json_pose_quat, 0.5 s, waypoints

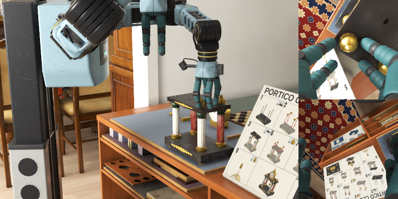R 269 -232 424, 0 0 -100, 0 100 0, 112, tips 19 -66 131, 19 66 131, -19 66 131, -19 -66 131. L 427 25 207, 0 0 -100, 42 91 0, 33, tips 19 25 131, 19 -24 131, -19 -24 131, -19 24 131. Base. Camera 276 -1463 603, -2 97 -25, 100 1 -2
{"right": {"position": [0.269, -0.232, 0.424], "rotation": [0.001, 0.000, -1.000, 0.000], "gripper": 0.112, "thumb": [0.019, -0.066, 0.131], "index": [0.019, 0.066, 0.131], "middle": [-0.019, 0.066, 0.131], "ring": [-0.019, -0.066, 0.131]}, "left": {"position": [0.427, 0.025, 0.207], "rotation": [0.000, 0.215, 0.977, 0.002], "gripper": 0.033, "thumb": [0.019, 0.025, 0.131], "index": [0.019, -0.024, 0.131], "middle": [-0.019, -0.024, 0.131], "ring": [-0.019, 0.024, 0.131]}, "base": [0.000, 0.000, 0.000]}

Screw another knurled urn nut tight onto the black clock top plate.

{"right": {"rotation": [0.000, 0.000, -1.000, 0.000]}, "left": {"position": [0.429, 0.034, 0.208], "rotation": [0.001, -0.019, 1.000, 0.001], "thumb": [0.019, 0.024, 0.131]}}
